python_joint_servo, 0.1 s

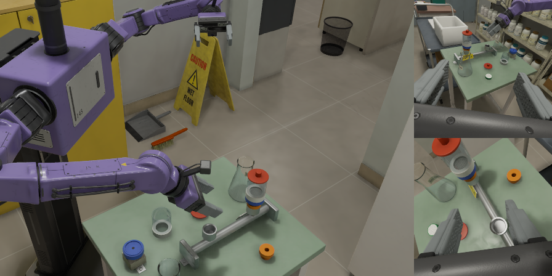R joints 130 67 48 110 96 42 -6, 580 -233 182, 54 46 -71, 53 -83 -14, 63. L joints 143 104 59 113 -7 -81 142, 431 310 340, 33 -91 -24, -94 -33 -5, 94. Torso joints 752. Base. Camera 744 -953 955, -19 76 -62, 96 28 4
right.servo_j([2.264, 1.169, 0.836, 1.924, 1.677, 0.724, -0.106])
right.gripper.move(0.063)
left.servo_j([2.488, 1.819, 1.028, 1.973, -0.120, -1.405, 2.485])
left.gripper.move(0.094)
torso.move(0.752)
base.move(0.000, 0.000, 0.000)

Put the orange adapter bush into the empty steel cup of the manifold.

right.servo_j([2.158, 0.907, 0.821, 1.726, 1.551, 0.711, 0.208])
left.servo_j([2.487, 1.819, 1.025, 1.971, -0.118, -1.406, 2.482])
base.move(0.000, 0.000, -0.001)
